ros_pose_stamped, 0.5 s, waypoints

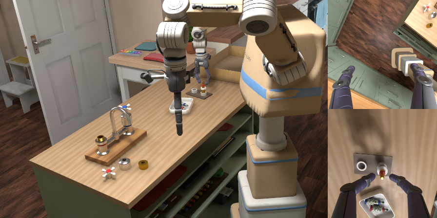R 238 -676 91, 0 0 -100, -76 66 0, 32, tips 0 -24 146, 0 24 147. L 366 455 483, 2 0 -100, 0 -100 0, 126, tips 0 75 146, 0 -74 147. Base. Camera 343 1444 1015, 6 -89 -45, -99 -1 -10
right_pose: {position: {x: 0.2376, y: -0.6764, z: 0.0912}, orientation: {x: 0.415, y: -0.910, z: -0.002, w: 0.001}}
right_gripper: {position: 0.0318}
right_thumb: {thumb_x: 0.0000, thumb_y: -0.0244, thumb_z: 0.1462}
right_index: {index_x: 0.0000, index_y: 0.0240, index_z: 0.1466}
left_pose: {position: {x: 0.3660, y: 0.4547, z: 0.4833}, orientation: {x: -1.000, y: 0.000, z: -0.012, w: 0.001}}
left_gripper: {position: 0.1261}
left_thumb: {thumb_x: 0.0000, thumb_y: 0.0745, thumb_z: 0.1460}
left_index: {index_x: 0.0000, index_y: -0.0741, index_z: 0.1465}
base: {forward: 0.0000, left: 0.0000, turn_left: 0.000}

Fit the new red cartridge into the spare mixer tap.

right_pose: {position: {x: 0.2376, y: -0.6766, z: 0.0727}, orientation: {x: 0.417, y: -0.909, z: 0.001, w: 0.000}}
right_gripper: {position: 0.0321}
right_thumb: {thumb_x: 0.0000, thumb_y: -0.0246, thumb_z: 0.1462}
right_index: {index_x: 0.0000, index_y: 0.0244, index_z: 0.1466}
left_pose: {position: {x: 0.3663, y: 0.4546, z: 0.4832}, orientation: {x: -1.000, y: 0.000, z: -0.012, w: 0.000}}
base: {forward: -0.0002, left: -0.0001, turn_left: -0.001}
